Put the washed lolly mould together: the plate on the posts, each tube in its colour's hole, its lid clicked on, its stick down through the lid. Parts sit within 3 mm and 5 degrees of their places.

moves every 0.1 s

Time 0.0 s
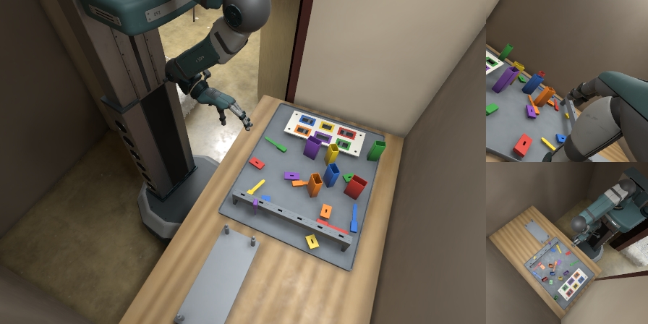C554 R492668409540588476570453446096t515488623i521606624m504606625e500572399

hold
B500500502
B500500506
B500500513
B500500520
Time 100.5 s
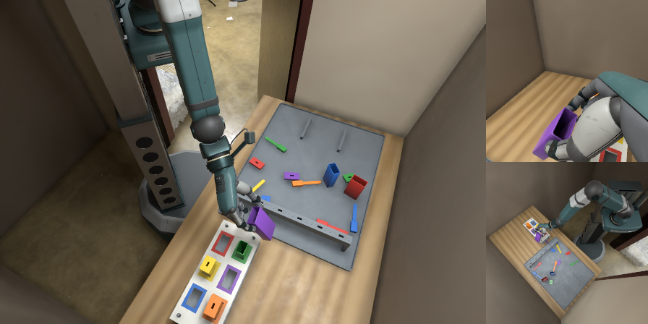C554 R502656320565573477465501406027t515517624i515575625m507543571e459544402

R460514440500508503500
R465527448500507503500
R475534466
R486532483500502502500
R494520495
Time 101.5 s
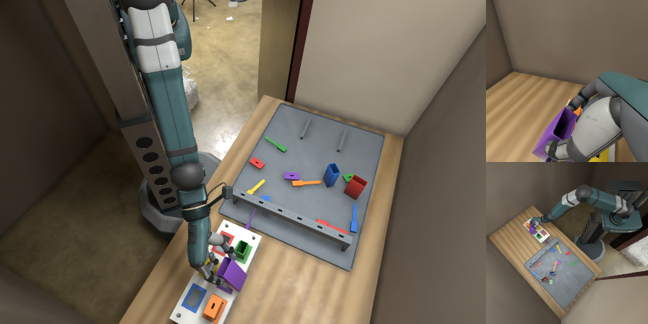C554 R487670298559576472456500410027t515517624i515575625m507543571e453562390

R491505500506499505500
R491506500507498506500
R494506500505499504500
R497507500503499502500
R500507499
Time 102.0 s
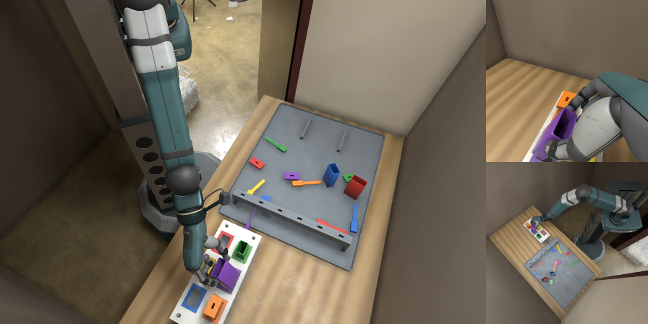C554 R483674298554582480458505409027t515517624i515575625m507543571e452563390

R501508499
R502508500
hold
hold
hold
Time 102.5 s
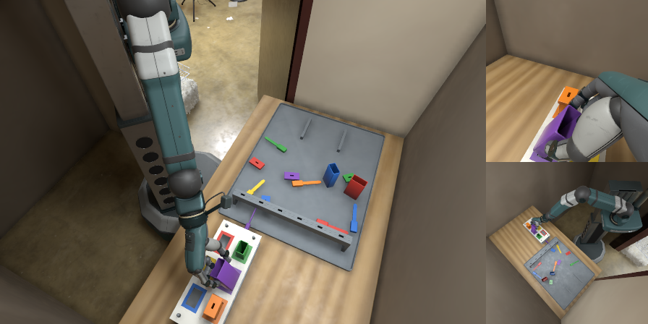C554 R484676298554582480458505409027t515517624i515575625m507543571e452565389

R499495500
R498489500
R498485500
R498486501
R499492501
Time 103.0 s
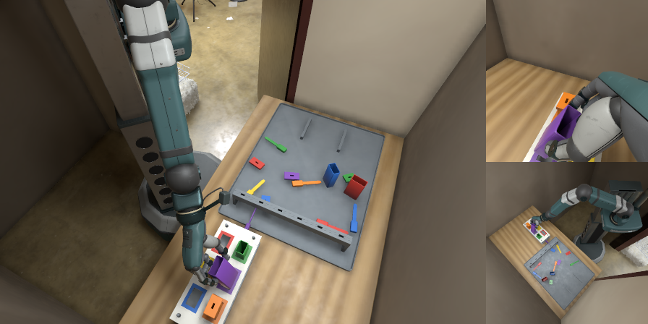C554 R483671298553582480458505409027t515517624i515575625m507543571e452561390

hold
hold
R499507502
R498513503500501500500
R498513503
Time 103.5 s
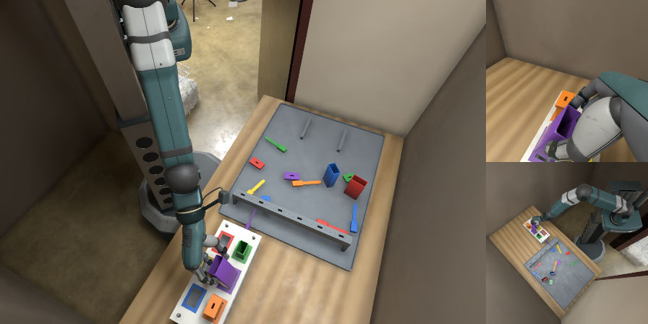C554 R483673299553582480458505410027t515517624i515575625m507543571e452562390

R499509501
R499508501500500500500
R500507500
R502503499
R504499498500500499500
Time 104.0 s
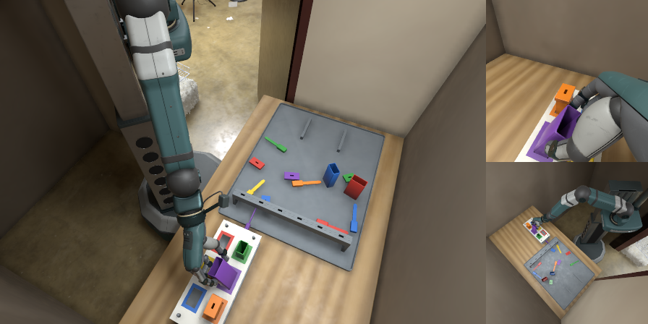C554 R483677299554582480458505410027t515517624i515575625m507543571e452565389

R505498498
R506498498499500499500
R506498498499500499500
R506498497499500499500
R506499497499500499500
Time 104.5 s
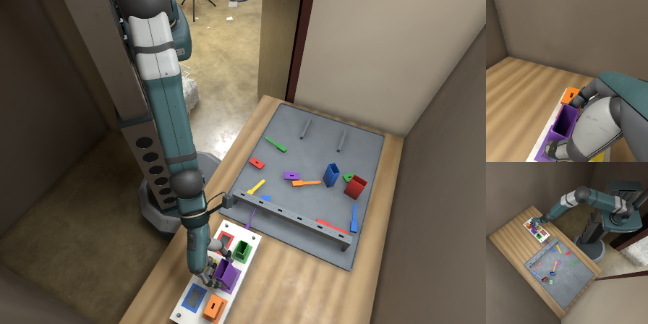C554 R486676297555581479458505410027t515517624i515575625m507543571e453566389

R505499498
R503499499500500499500
hold
hold
R500500500
R500501500
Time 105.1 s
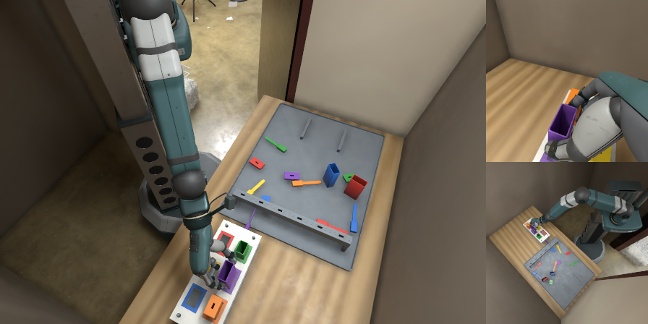C554 R487676297556580478457505410027t515517624i515575625m507543571e454566389

R501506501498501498500
R502513502496502496500
R502518502495501497500
R501520502495499499500
R501518501496499500500
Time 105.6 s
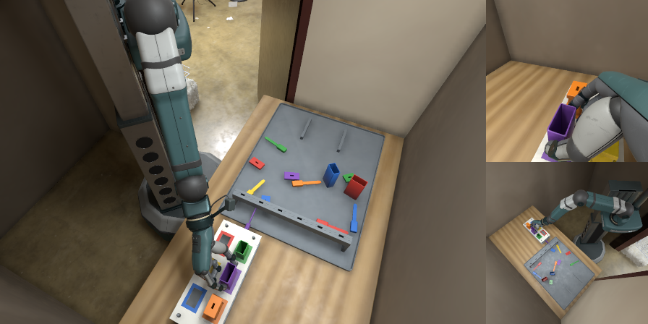C554 R488683297558577473457501410027t515517624i515575625m507543571e454572387

R500514500t500502500i500498500m500500499
R500508500t500501500i500499500m500500499
Rt500499500i500501500m500500501
Rt500497500i500503500m500500501
Rt500496500i500504500
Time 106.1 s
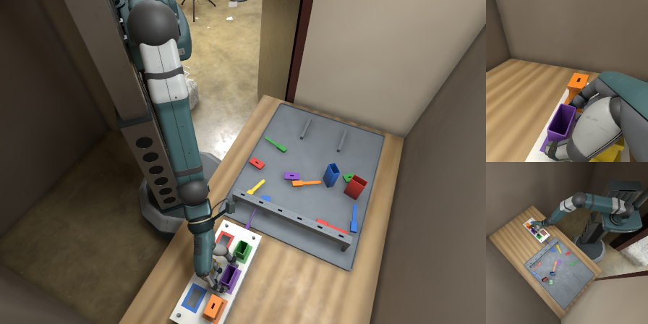C554 R488687297558576472457500410029t514516624i515577625m507543571e455576387

hold
Rm500500501
Ri500501500m500500502
hold
Rt501500500m500500502
Ri501501500
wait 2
R500487500
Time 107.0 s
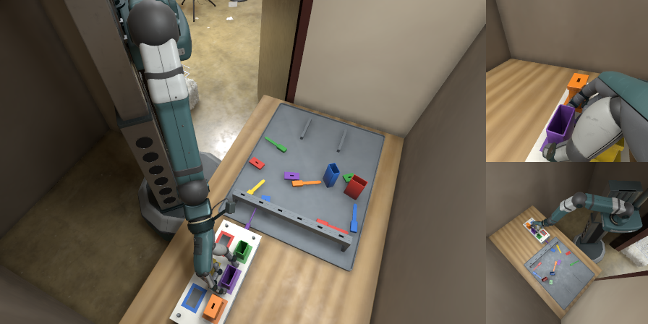C554 R488686297558576472457500410034t515513624i515581625m507543574e455576387

R500473501t500501500i500499500
R503464504500499501500t500506500i500494500m500500499
R508465509500498501500t500501500i500499500m499500500
R518474518500496500500
R526487527500495500500m500500501
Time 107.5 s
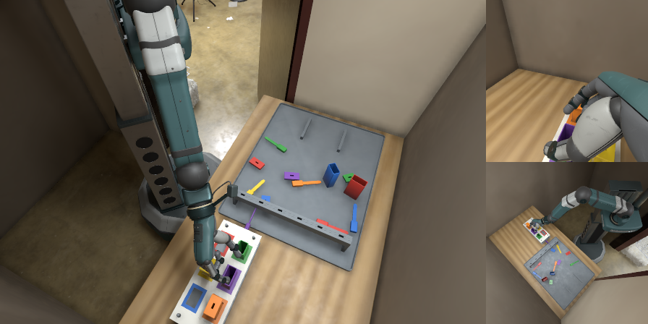C554 R491671301559576473460499408031t515515624i515579625m506543574e455562391

R530495531500494500500
R532498533500493500500
R538500539500491500500
R544500546501490501500
R550500551501488501500
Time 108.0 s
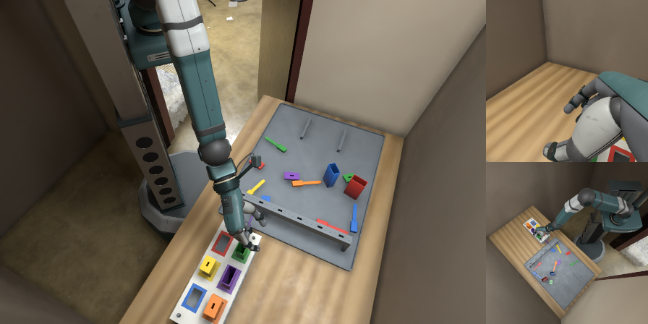C554 R509670320562577482473499404032t515514624i515579625m506543575e465556397

R553500554501487501500
R554500556501486501500
R554500557501486501500
R554500557501486500500
R555499556500486500500
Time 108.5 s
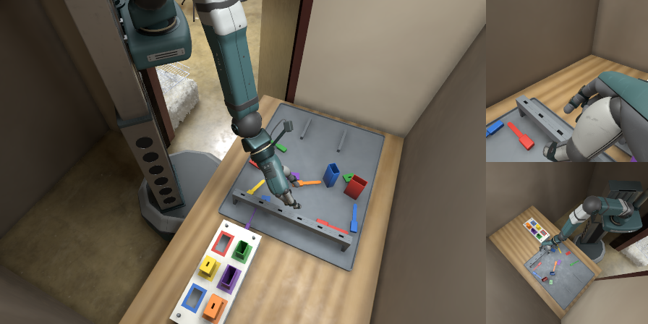C554 R537670349563578498497500400032t515514624i515579625m506543575e479552408

R555500556500486500500
R554500557500486500500
R552502555501486500500
R547505550501488500500
R532515534500492500500
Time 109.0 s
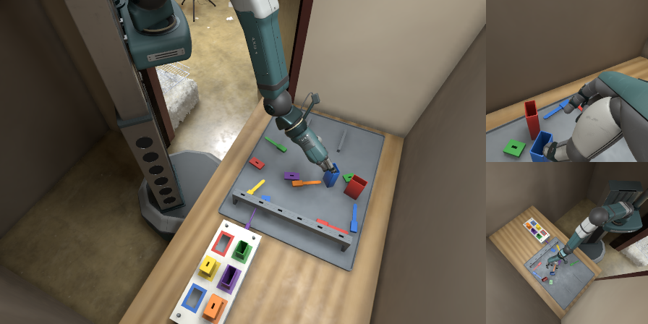C554 R563671376561578513521500402032t515514624i515579625m506543575e492553421

R516523518500496500500
R506518506
hold
hold
hold
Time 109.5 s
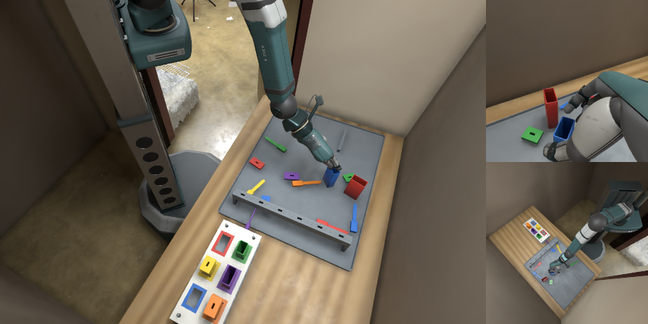C554 R567678381560578516525500403032t515514624i515580625m506543575e496559421

R502507492500501500500
R504515485500502500500t500505500i500495500
R503521488
R501521495t500505500
R499514499t500504500i500496500
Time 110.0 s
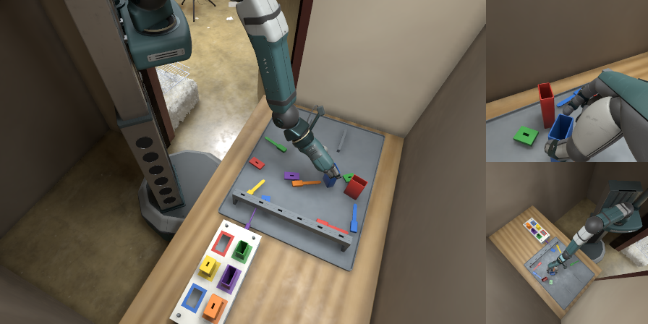C554 R569685377560578515523500403026t515519624i515575625m506543575e498566419

Rt500504500i500496500
R499501499t500504500i500496500
Rt500501500i500499500
Rt500501500i500499500m500500498
Rm500500497
R500500500499498502500t500503500i500497500
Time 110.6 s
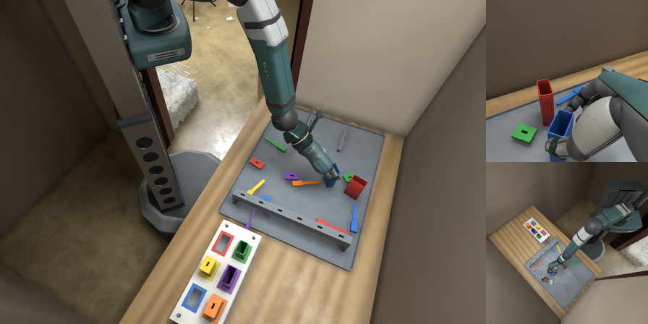C554 R569686376561578515523500403023t516520625i515573625m506543573e498568418

R501499500498494508500m500500498
R503499500495489514500
R505498499492483519500t499504499m500500499
R504498500492481520500t499503499
R504499500493483516500
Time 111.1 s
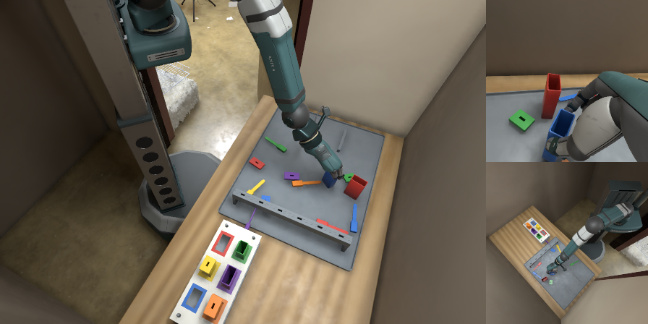C554 R569686376535592517544500410022t515521624i515573626m506543571e498565420

R499493497495490509500
R491481492498498503500
R477470480500505500500
R462464467501511499500
R451463456501514498500
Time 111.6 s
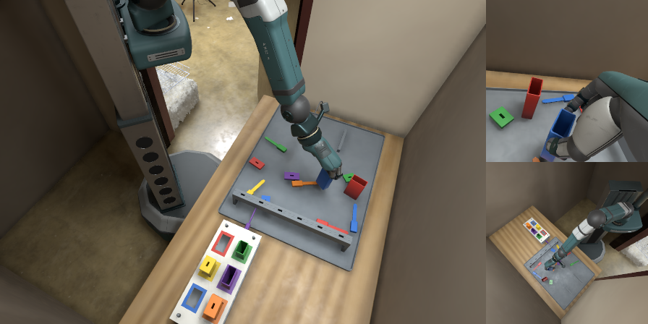C554 R560676368528595514545500411022t515521624i515573626m506543571e491555418

R444466451501516497500
R441471448502518497500
R439474447502519497500
R438476446501519496500
R437479445500519496500
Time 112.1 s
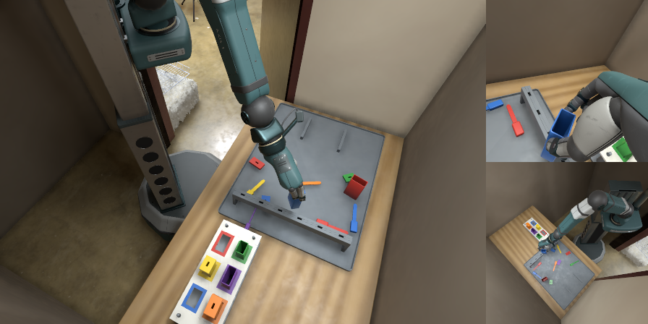C554 R530660343537593506515500401022t515521624i515573626m506543571e473543411

R437482445500519496500
R436485445500519496500
R435488444500518496500
R435491444499518496500
R435497444499517496500
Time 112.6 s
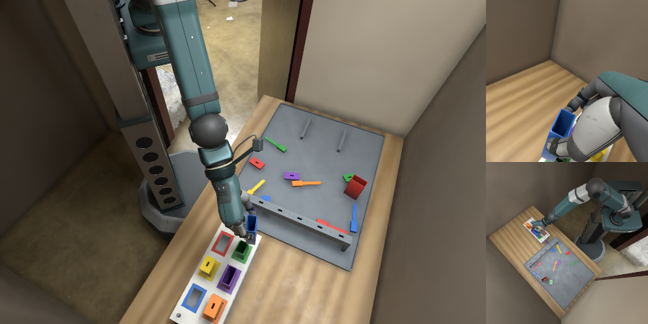C554 R498653314544589492482501402022t515521624i515573626m506543571e457542403

R435503444498516497500
R437514447498515497500
R442527451498513497500
R455536463499510498500t501503500i500497499
R472538478499506499500
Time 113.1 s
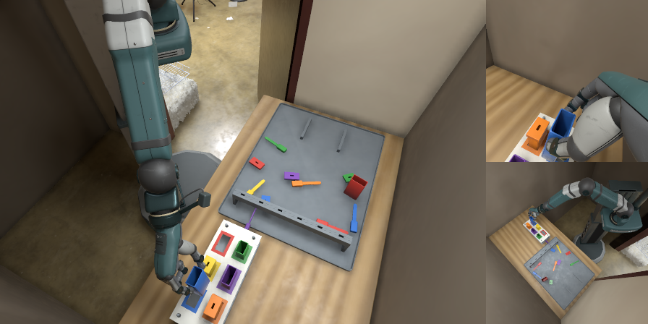C554 R470662289545587480459501409022t515521624i515573626m506543571e445557390

R486530491499503499500
R494516497
hold
R498500500499500500500
hold
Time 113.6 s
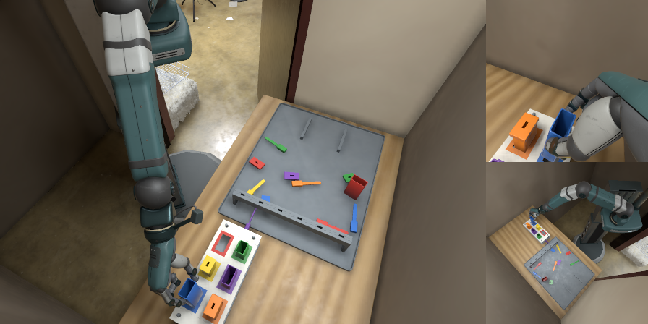C554 R466670287545586478456500410022t515521625i515573625m506543571e444564388

hold
R500504499501498502500
R499507499502497504500
R500509499502497503500
R500508500
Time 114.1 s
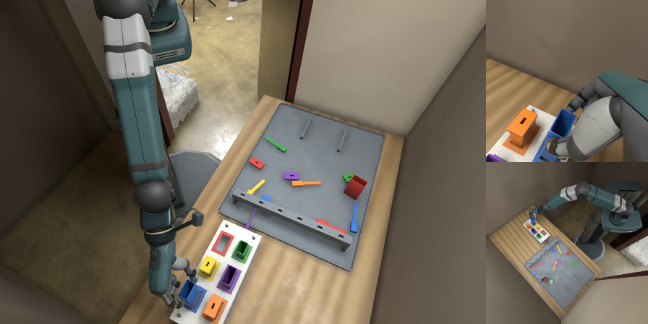C554 R466672286543588481459500409022t515521625i515573625m506543571e444567387

R500508500
R500507500
hold
R500501500
hold
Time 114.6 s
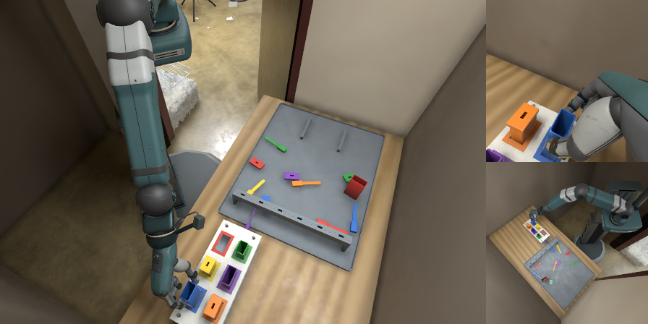C554 R466675286543588481459500409022t515521625i515573625m506543571e444569386

hold
R501507500
R502514500
R501519500
R500520500499500500500
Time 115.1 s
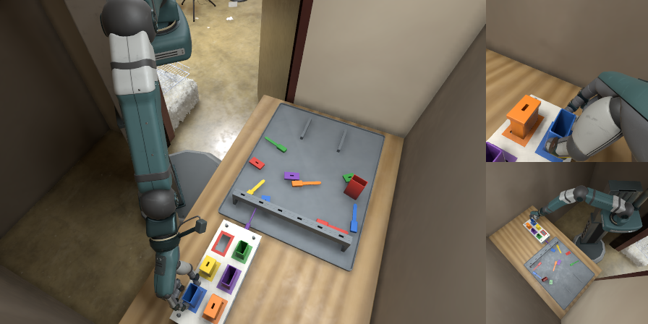C554 R466681286543588481459500409022t515521625i515573625m506543571e444573385

R500516500
R500511500t500502500i500498500
Rt500501500i500499500
Rt500499500i500501500
R500500500t500497500i500503500
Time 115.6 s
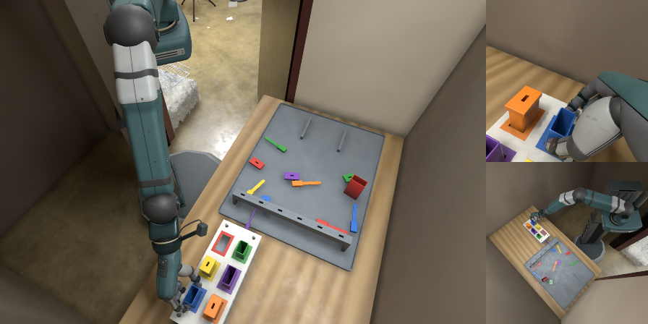C554 R466685286543588481459500409024t515520625i515574625m506543571e444577384

Rt500495500i500505500
hold
Rm500500502
Rm500500503
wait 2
R502486500501499501500t500496500i500504500m500500501
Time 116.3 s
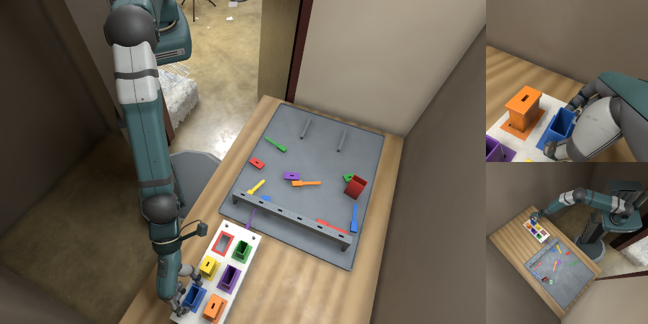C554 R466685286543588481459500409030t515515625i515578625m506543573e444577384

R507469501501498501500
R521454505501494502500
R538448509501491504500
R555454513501487505500
R567466518502484506500
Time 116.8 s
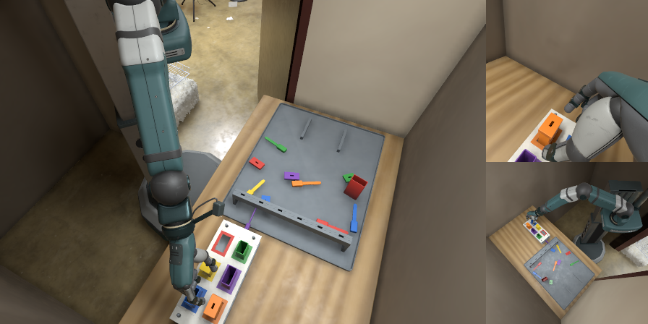C554 R481664290540591487471499404036t515512625i515582625m506543574e450561390

R574479524502482506500
R576487528501481506500
R576494532500480507500
R575498536500480507500
R573503540500479507500
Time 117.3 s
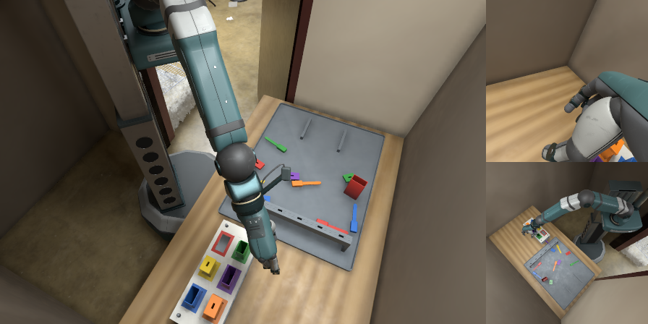C554 R518658304531595501506500400036t515512625i515582625m506543574e466558397

R572506542499479507500
R569509545498479507500
R567511548498479507500
R564514552498479506500
R561515554497479505500
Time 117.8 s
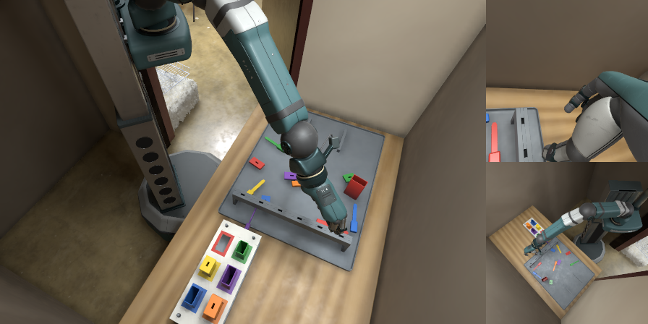C554 R553663327516598508543500410036t515512625i515582625m506543574e483563405

R558517557496480505500
R555518559497480504500
R551520559497481504500
R546520557497483503500
R535518547498487502500
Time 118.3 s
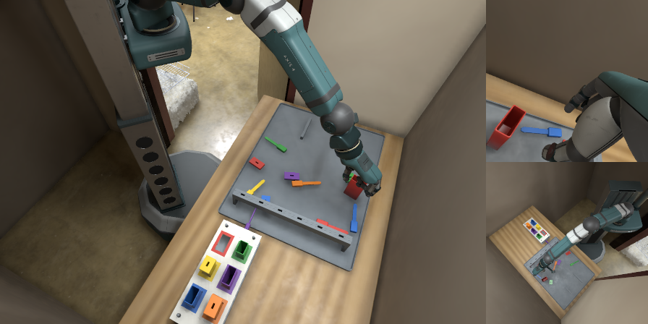C554 R580673356505600505572500430036t515512625i515582625m506543574e497571416

R523515534499492501500
R512509518499496500500
R505504508
hold
hold
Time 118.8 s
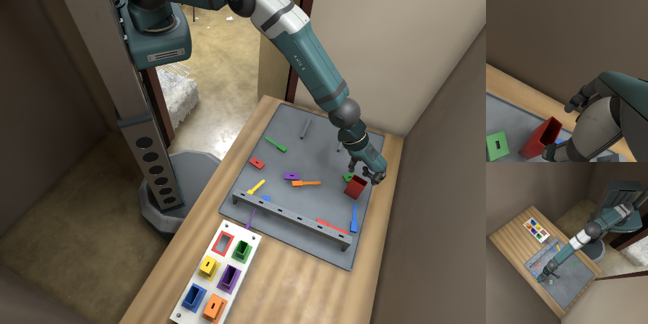C554 R586677365504600505577500437036t515512625i515582625m506543574e501574420

R500508500
R501517500t500506500i500495500
R501522500
R500520500i500495500
R499512501t500504500i500495500
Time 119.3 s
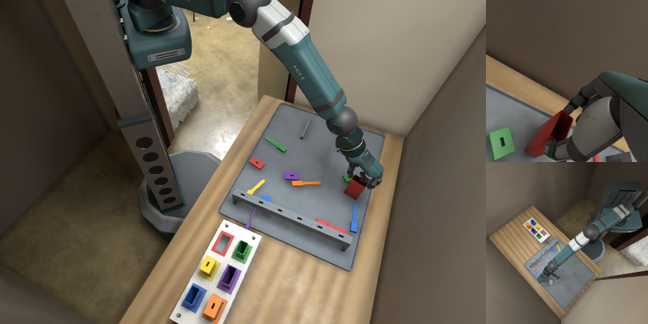C554 R587685365504600505577500436028t515517625i515577625m506543574e502581419

Rt500504500i500495500
R500501500t500500499i500499500
R500501500500500500500t500502499i500498500m500500499
R500500500501501499500m500500498
R500500499503506497500t500504500m500500497
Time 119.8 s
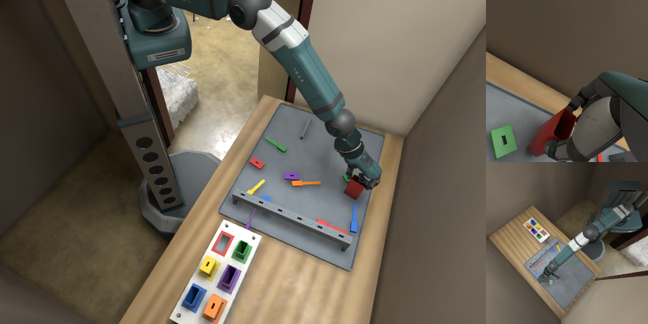C554 R587686365504600505577500436027t515517624i515575626m506543573e502582419

R498500498507513494500i501497500
R497501498511521488500m500500498
R496501498514528482500
R494503499515531476500
R493503500515531471500
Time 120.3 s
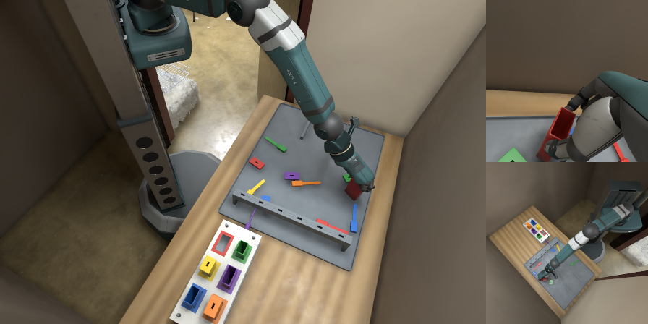C554 R586686365534592517546499411027t515518624i515576626m506543570e501579418

R493504501513527467500
R494505501510522467500
R495505501506515473500
R496502500504509480500
R492491498502505490500
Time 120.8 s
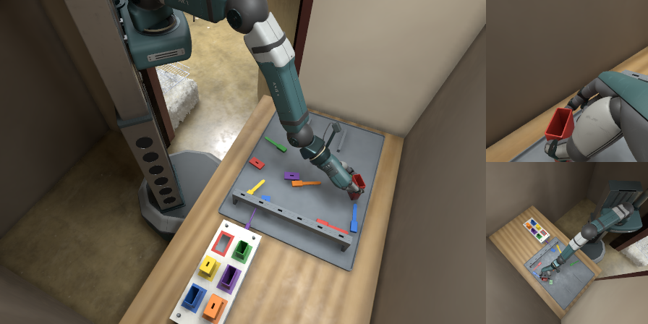C554 R585687365579561509511500401027t515518624i516575626m506543570e501583417

R485478493500503497500
R469468486499504501500
R453466480500506503500
R442467475500508504500
R437471472500509504500
